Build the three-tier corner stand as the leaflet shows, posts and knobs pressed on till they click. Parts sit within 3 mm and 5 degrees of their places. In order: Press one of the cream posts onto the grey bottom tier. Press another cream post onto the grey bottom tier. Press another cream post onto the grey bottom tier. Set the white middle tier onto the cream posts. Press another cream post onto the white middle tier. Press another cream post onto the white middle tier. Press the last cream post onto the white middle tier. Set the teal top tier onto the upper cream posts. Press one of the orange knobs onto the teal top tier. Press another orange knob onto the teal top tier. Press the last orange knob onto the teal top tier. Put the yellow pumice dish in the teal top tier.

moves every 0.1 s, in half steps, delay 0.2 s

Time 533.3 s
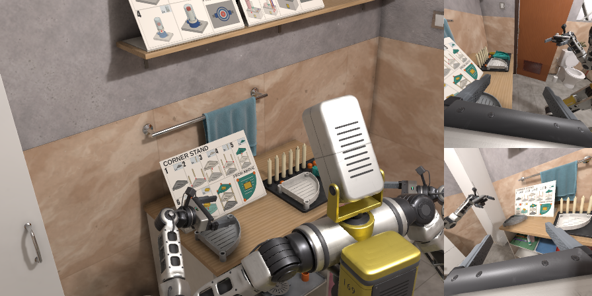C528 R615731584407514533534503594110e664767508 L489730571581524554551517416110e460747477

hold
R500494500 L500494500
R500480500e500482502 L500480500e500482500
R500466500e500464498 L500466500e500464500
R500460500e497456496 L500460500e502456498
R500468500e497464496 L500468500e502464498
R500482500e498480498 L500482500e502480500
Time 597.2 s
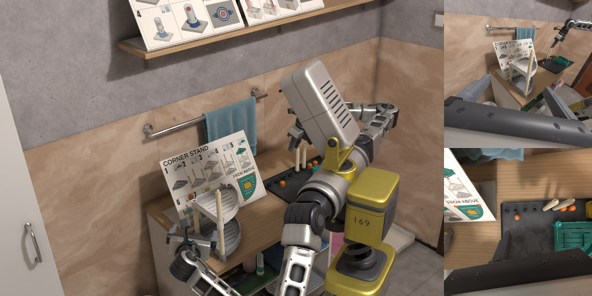C528 R561744694474593525569500572028e645697664 L466721533506524597598517490110e521742453

R539540582502516500500
R529548572502516502500
R517542552502512502500
R508530533500508500500
R501516516
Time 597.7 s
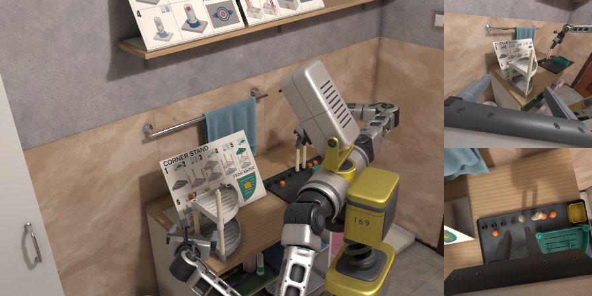C528 R573754718478593530580500560028e646697664 L466721533506524597598517490110e521742453

hold
hold
hold
hold
R498502500502506500500
R498506500500512500500
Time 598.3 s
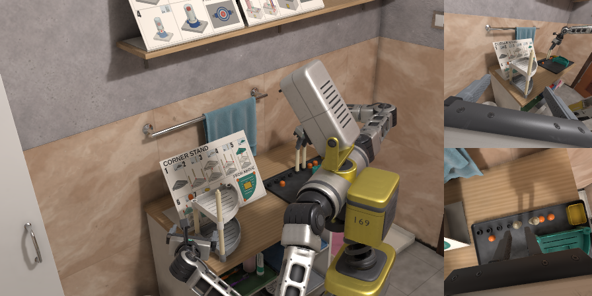C528 R573757721479593530582500558028e645698665 L466721533506524597598517490110e521742453

R496510501500520500500
R495514505500524500500
R491526508500518500500
R492540514500510500500
R491550516
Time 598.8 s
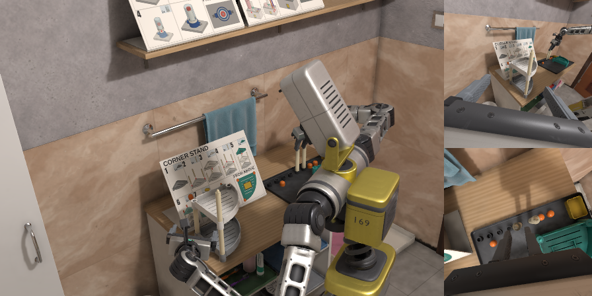C528 R572759722483593533588500547028e643698666 L466721533506524597598517490110e521742453

R491552520
R491544516
R494534511
R497518507
hold
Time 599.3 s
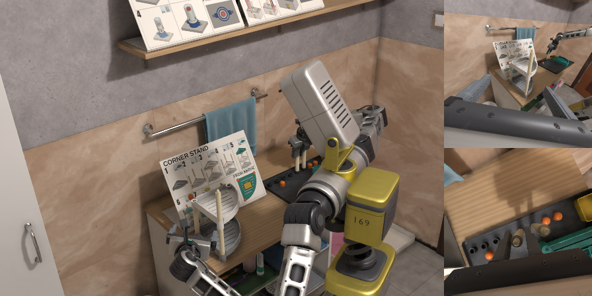C528 R570772726484593533590500543028e637701669 L466721533506524597598517490110e521742453

hold
R500498500500500500472
hold
hold
hold
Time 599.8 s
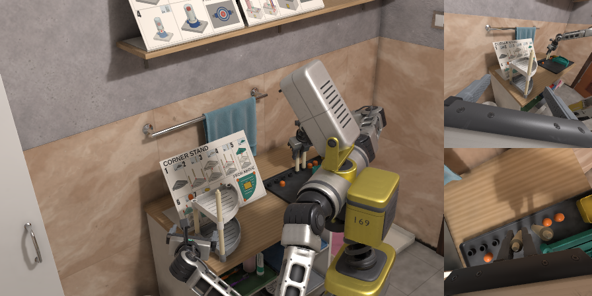C528 R569774727484593533590500543017e636702670 L466721533506524597598517490110e521742453

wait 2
R500480500
R500458498500498500500
R495434495500492500500
R488418488500488500500
R475412474500484500500
R460416458500482500500
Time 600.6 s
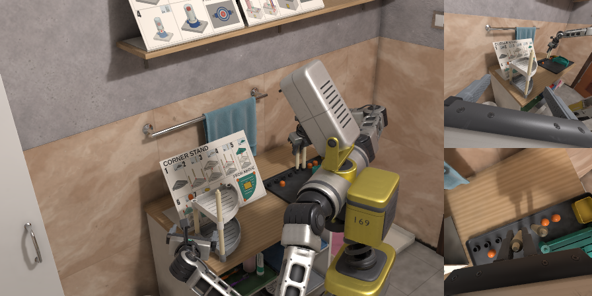C528 R569765726483593533589500545017e637700669 L466721533506524597598517490110e521742453

R447432444500482500500
R437448434500482500500
R432458429500484500500
R430462429498484500500
R430466427498484500500
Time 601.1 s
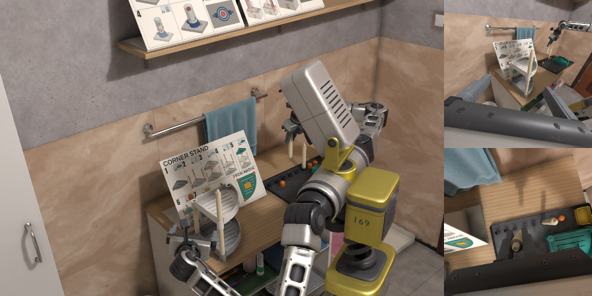C528 R558745714478593531581500559017e636699669 L466721533506524597598517490110e521742453

R430466425500484500500
R430466427500484500500e443496520
R430464427500484500500e436490520
R430464427500486500500
R430466425500486500500
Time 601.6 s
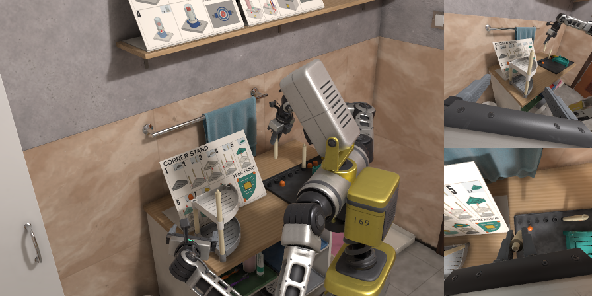C528 R539736694474593527571500570017e624699674 L466721533506524597598517490110e521742453

R430466425498484500500
R432464427498484500500
R432464427500484500500
R430466425500484500500
R430470425500484500500e417480489
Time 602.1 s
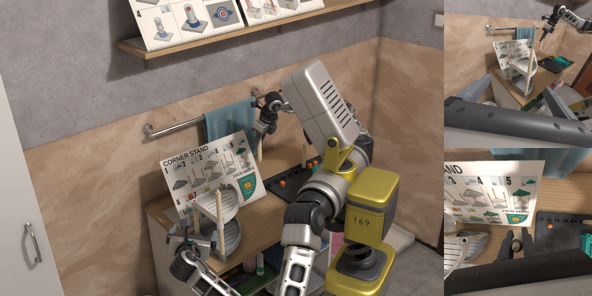C528 R521726674471593522561500579017e604697677 L466721533505524597598517490110e521742453

R428474426500484500500e418476482
R427478424500484500500
R427482424500484502500
R427488424500482502500
R427496422500482500500
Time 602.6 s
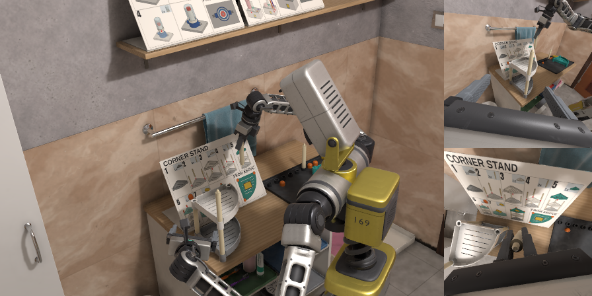C528 R501718654468593518548500587017e580692673 L466722533505524597598517490110e521742453

R427500422500484500500
R427506422500484502500
R429512421498484502500
R429516423498484500500
R432520429500484500500
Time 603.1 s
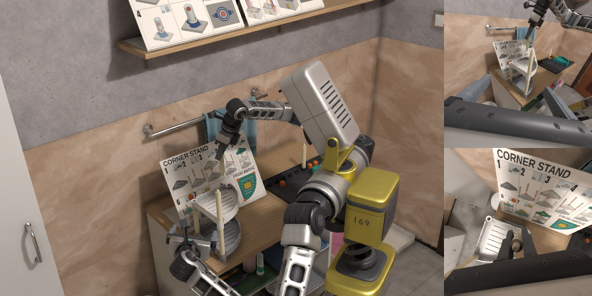C528 R482717633466593513534499594017e559689661 L466721533505524597598517490110e521742453

R437522434500486502500
R454520449500490502500
R470514467500492502500
R485508484
hold
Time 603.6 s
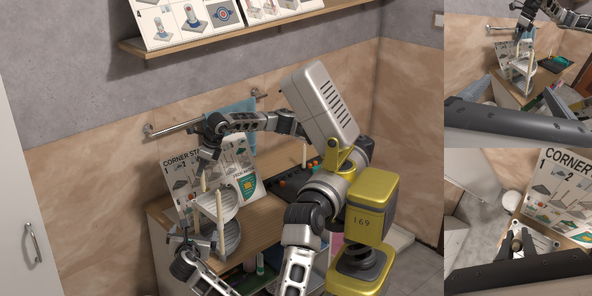C528 R465722614464593508522500598017e544690647 L466721533505524597598517490110e521742453

hold
hold
R489502504
R477504506
R472510505
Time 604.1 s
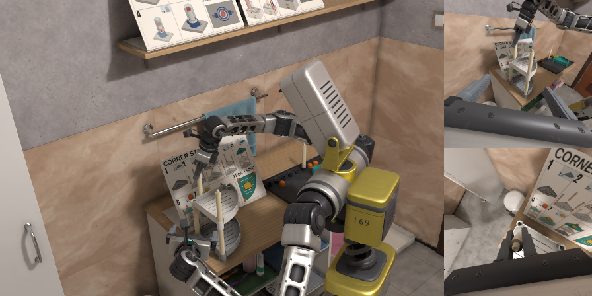C528 R463723612463593508520500598017e543690645 L466721533506524597598517490110e521742453

R476512504
R483516505
R489518504500500500500
R496520501
R500520500
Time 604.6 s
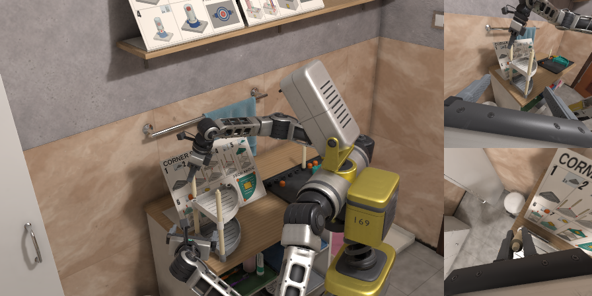C528 R457727614464593507520500598017e541691641 L466721533505524597598517490110e521742453

R500520500
R500522500
R500524500
R500526500
R498526500
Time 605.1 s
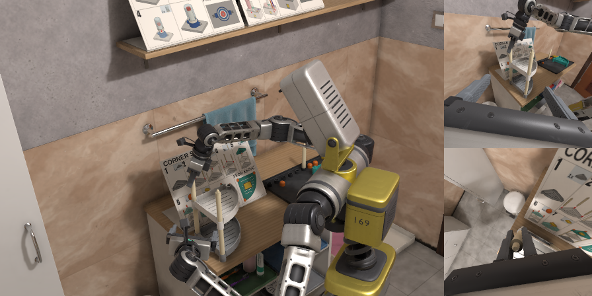C528 R457732614464593507520500598017e540694641 L466721533506524597598517490110e521742453

R498534500
R496536503
hold
hold
R498518500
R500504500
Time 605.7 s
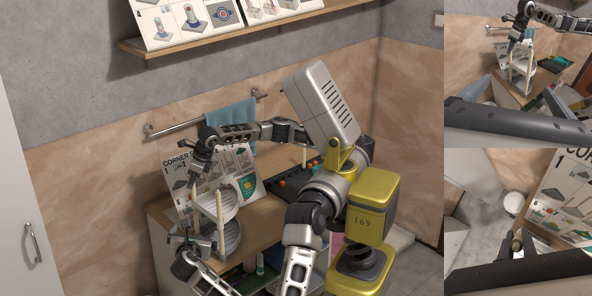C528 R457734614463593508520500598017e540695641 L467721533505524597598518490110e521742453

R500500500
R500500500500500500520
hold
hold
hold
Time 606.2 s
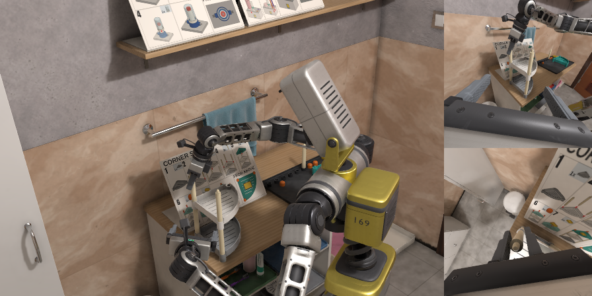C528 R457734614464593507520500598037e541695642 L466721533506524597598517490110e521742453

R502498500
R514486498500504500500
R532474496500508500500
R555460500500512500500
R572456507500516498500
R584468528500520498500
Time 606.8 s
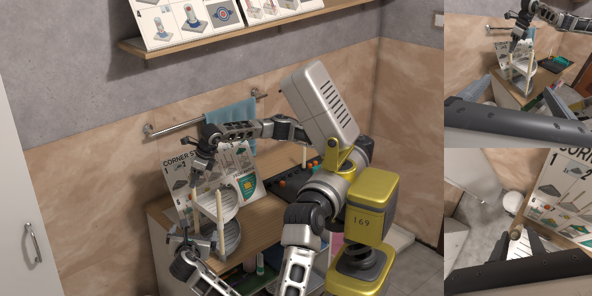C528 R462730613464593509524500597037e542694643 L466721533506524597598517490110e521742453

R586486550500522498500
R583504566498520498500
R578514573498518498497
R577518576500518498497
R577518576500520498500
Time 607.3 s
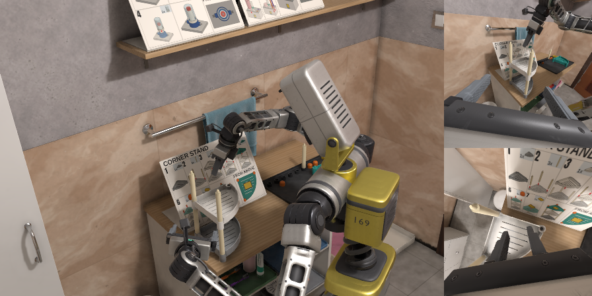C528 R483725625466593514541501591036e555692658 L466721533506524597598517490110e521742453

R575518576500520498500
R575518576500518498500
R574520574500518498500
R574518574500518500500
R574518574500518500500
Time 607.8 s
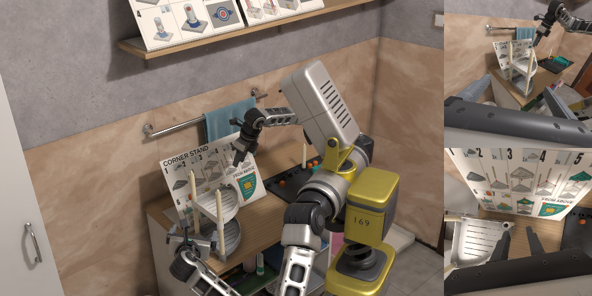C528 R503730645470593520556501583034e576696672 L466721533506524597598517490110e521742453

R574518574500518498500
R574518574500518498500
R574518574500518498497
R575518576500518500500
R573518576500518500500
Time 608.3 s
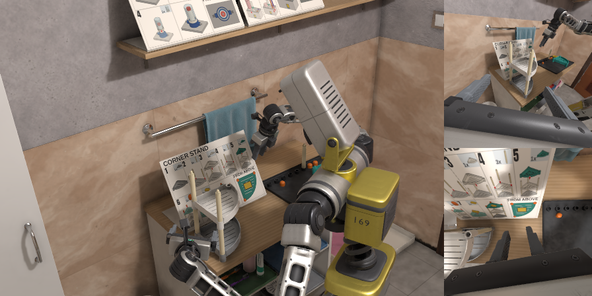C528 R523735666474593524569501572032e601699677 L466721533506524597598517490110e521742453

R574516574500518498500
R574516574500518498500
R574518574500518500500
R574518574500518500500
R574518574500518498500
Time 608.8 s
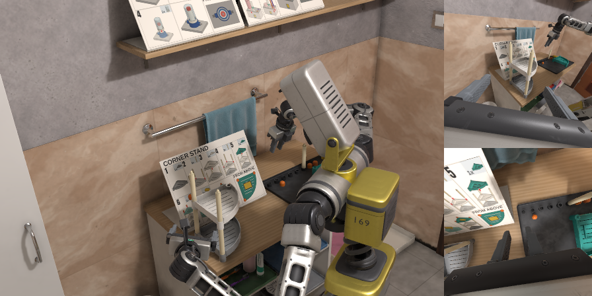C528 R541739684478594527579501561031e624700674 L466721533506524597598517490110e521742453

R574518574500518498497
R574518574500518500500
R574518574502518500500
R572522574502520500500
R570530575500520500500
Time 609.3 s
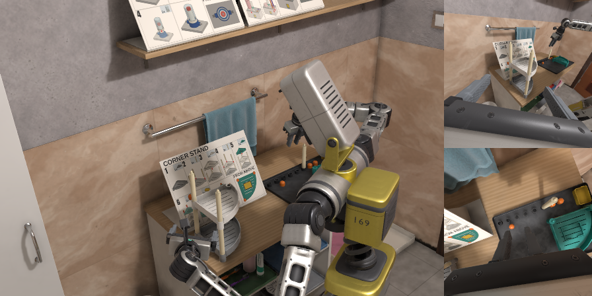C528 R563744706484594530589501546028e640698668 L466721533506524597598517490110e521742453

R559540571500518500500
R545546561500516498500
R530542545500512498500
R517532527500508500500
R506516513
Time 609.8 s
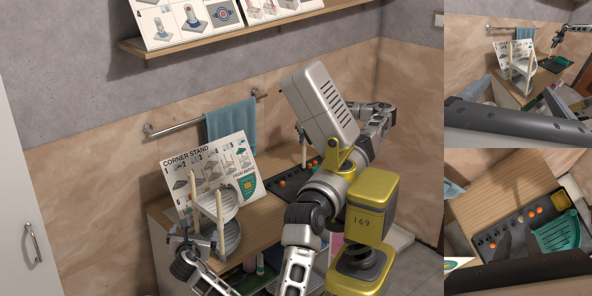C528 R579754724490594532595500530028e644697665 L466721533506524597598517490110e521742453

hold
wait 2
R500500500
R500502500
R499512504
R497526509
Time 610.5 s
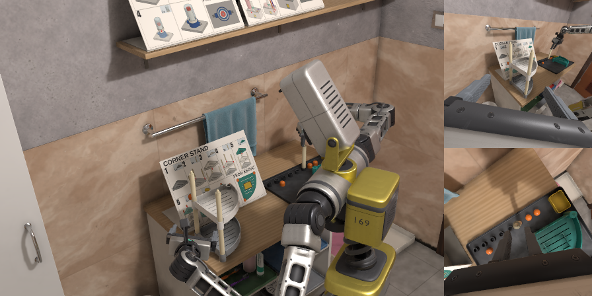C528 R580757727490594532596500528028e643698666 L466721533506524597598517490110e521742453

R494538513
R495546517
R495550517
R495548515
R494538513
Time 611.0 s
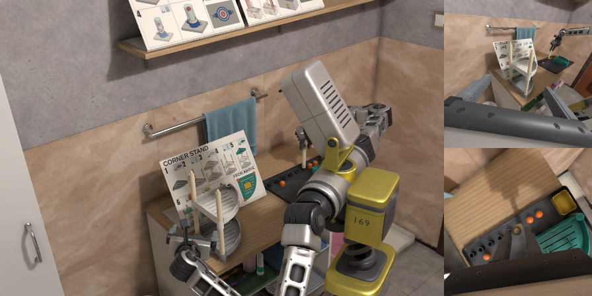C528 R579765729490594532596500528028e640699667 L466721533506524597598517490110e521742453

R496526511
R499514506500502500500
R500504500
hold
R500498500502500500472
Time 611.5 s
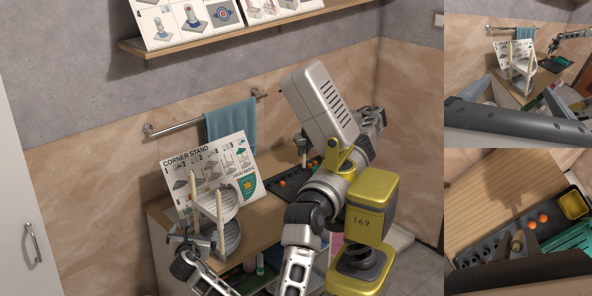C528 R578774733490594532596500528028e636702669 L466721533506524597598517490110e521742453

hold
R500500500
hold
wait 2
R500480500
R500458498498498500500
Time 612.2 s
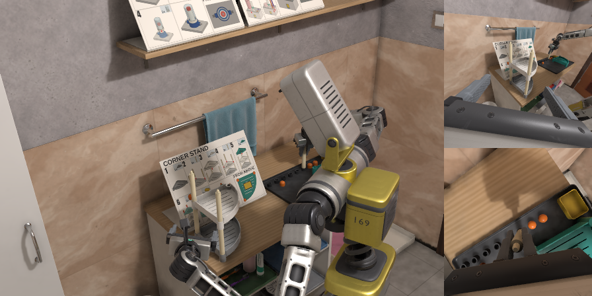C528 R578774733491594533596500527017e636702669 L466721533506524597598517490110e521742453

R495432493498490500500
R488414488500484500500
R472410470500480500500
R459418454500480500500
R446434439500480500500
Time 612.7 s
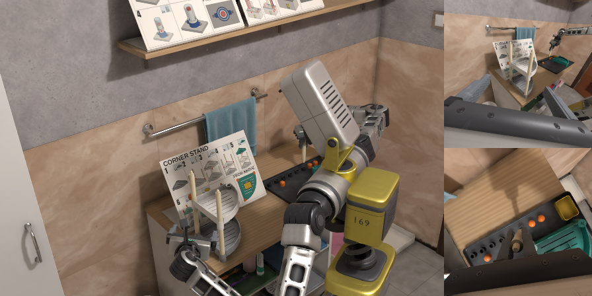C528 R577760731488594532594500534017e639700668 L466721533506524597598517490110e521742453

R439450430500480500500
R431462423500480500500
R431468421500480500500
R431468421498482500500
R431468421498482500500
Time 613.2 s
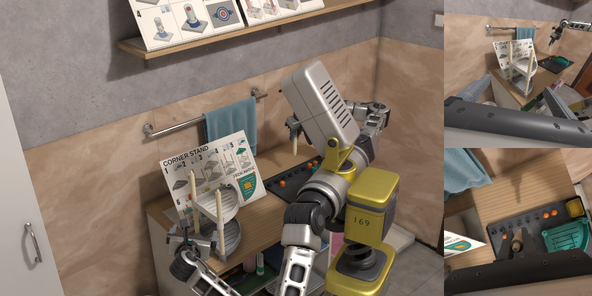C528 R563743715483594530586500551017e638699669 L466721533506524597598517490110e521742453

R431470421500482500500e451502521
R431474419500482500500e445502520
R431474419500482500500e436502520
R429476419498482500500e432500518
R429478419498480500500
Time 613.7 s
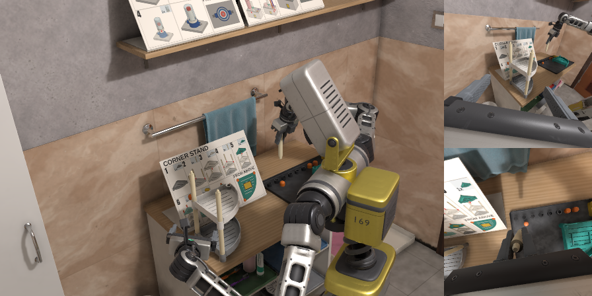C528 R544735693478594527576500565017e627700673 L466721533506524597598518490110e521742453

R431480419500480500500
R431480419500482500500
R429482419500482500500
R428484417500482500500
R430486417500482500500
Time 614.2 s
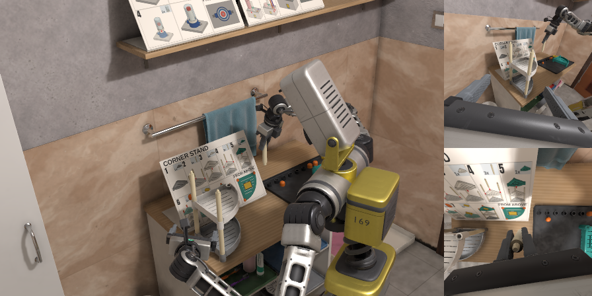C528 R526729671474594522564500577017e606700677 L466721533505524597598517490110e521742453

R430488417500482500500
R429488419498482502500e413486479
R431488421498482502500
R438488428500482500500
R453492443500486500500
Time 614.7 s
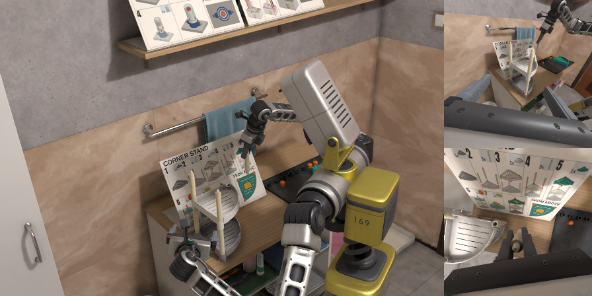C528 R506726649471594517550500587017e581698673 L466721533505524597598517490110e521742453

R469492463500492502500
R485496482
hold
hold
hold
